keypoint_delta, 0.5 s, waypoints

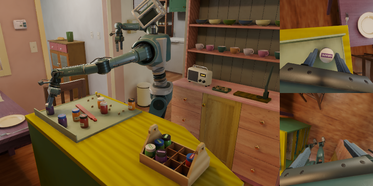R -193 323 2072, 0 100 0, 22 0 97, 110. L -587 546 1301, -33 93 -17, -45 0 89, 56. Base. Camera 624, 0 34 94, 100 1 0

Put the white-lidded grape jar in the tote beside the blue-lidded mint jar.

R500500500 L500501500510500481490500521 B500500500
